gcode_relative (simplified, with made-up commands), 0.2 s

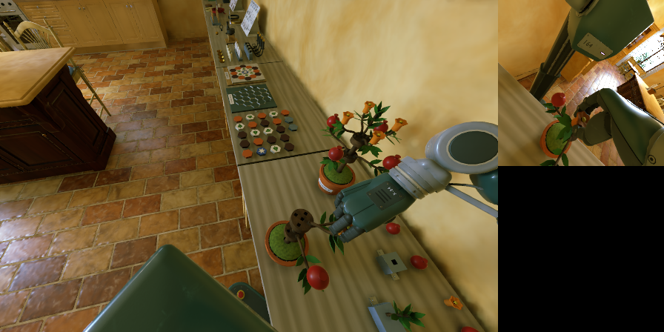R 329 -61 1218, -4 6 -100, -84 54 7, 12, tips 15 31 124, 24 59 125, 6 59 125, -10 43 56, -22 42 51. Base. Camera 116 38 1597, 50 34 -79, 56 -83 0

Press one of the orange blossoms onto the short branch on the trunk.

G91 G1 X0.0 Y0.0 Z0.0 A0.0 B0.0 C0.0 S0.3
